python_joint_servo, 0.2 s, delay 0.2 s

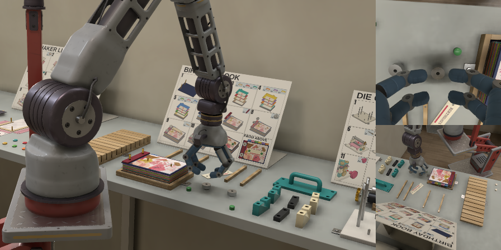R joints -33 33 123 0 24 -112, 669 247 42, 0 0 -100, -81 58 0, 28, tips 18 -22 131, 18 22 130, -18 22 131, -18 -22 130. Torso joints 403. Base. Camera 326 -1056 557, 20 94 -27, 98 -19 6
arm.servo_j([-0.571, 0.568, 2.143, -0.002, 0.426, -1.946])
arm.gripper.move(0.028)
arm.move_thumb(0.018, -0.022, 0.131)
arm.move_index(0.018, 0.022, 0.130)
arm.move_middle(-0.018, 0.022, 0.131)
arm.move_ring(-0.018, -0.022, 0.130)
torso.move(0.403)
base.move(0.000, 0.000, 0.000)

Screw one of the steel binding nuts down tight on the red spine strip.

arm.servo_j([-0.568, 0.611, 2.146, 0.003, 0.380, -2.403])
arm.gripper.move(0.027)
arm.move_thumb(0.018, -0.021, 0.131)
arm.move_index(0.018, 0.021, 0.130)
arm.move_middle(-0.018, 0.021, 0.130)
arm.move_ring(-0.018, -0.021, 0.130)
